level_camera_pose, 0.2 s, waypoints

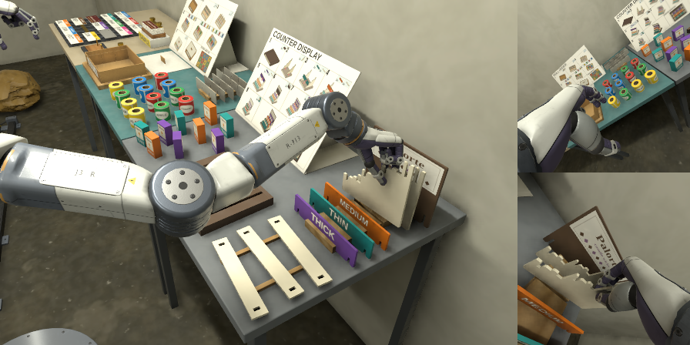R 272 527 702, 35 90 -27, 81 -15 56, 0, tips 14 39 125, 24 54 126, 6 55 125, -10 43 56, -22 42 51. L -699 391 1188, 15 98 9, -84 18 -51, 76, tips 15 -1 125, 24 -92 125, 6 -92 125, -10 -40 66, -21 -39 59. Base. Camera 664, 0 59 81, 100 0 0
R568632425535590473581485556000t500500500i500500500m500500500r500500500l500500500 L325598547515598509416518449076t500500500i500500500m500500500r500500500l500500500 B500500500

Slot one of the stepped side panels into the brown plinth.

R567630427535590475580486559000t502515495i498492497m500494497r500499500 Lt500500499
